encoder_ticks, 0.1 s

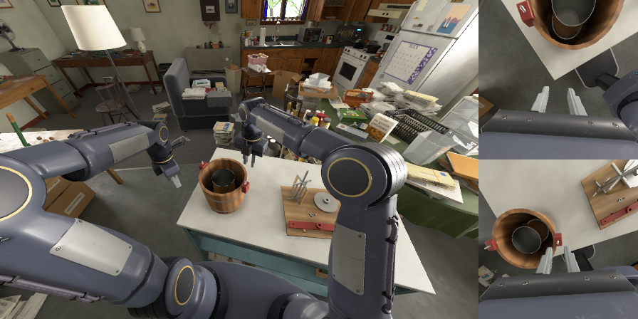R joints -38 48 3 62 -17 83 60, 485 83 333, 0 1 -100, -27 -96 -1, 23. L joints 12 1 -2 109 -21 67 -43, 354 346 300, 1 -1 -100, -61 -80 0, 37. Torso joints 576. Base. Camera 51 21 791, 68 16 -71, 23 -97 0
1620,2595,2081,2752,1849,2993,2727,23,2181,2055,2031,3283,1813,2809,1557,37,576,0,0,2048

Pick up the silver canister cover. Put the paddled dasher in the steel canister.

1673,2546,2097,2762,1834,3022,2578,26,2132,2089,2073,3285,1815,2799,1637,37,575,0,0,2048
